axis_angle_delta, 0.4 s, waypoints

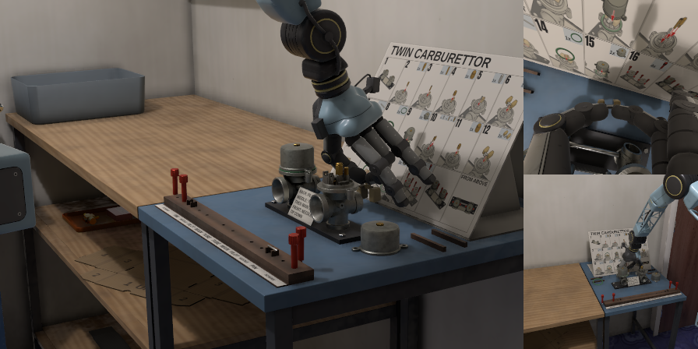R 852 79 858, 38 -6 -92, 4 -100 8, 3, tips 0 -16 158, 30 107 171, 0 11 160, -30 95 176. Base. Camera -172 -953 1232, 59 77 -24, 79 -62 -3

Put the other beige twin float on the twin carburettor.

position: -8.3 -6.1 10.5; rotation: 0.05 0.92 -0.39 6.2; gripper: 0.0; thumb: 0.0 0.4 -0.2; index: 0.0 0.1 0.0; middle: 0.0 -0.6 -0.3; ring: 0.0 0.0 0.0
base: 0.0 0.0 0.0
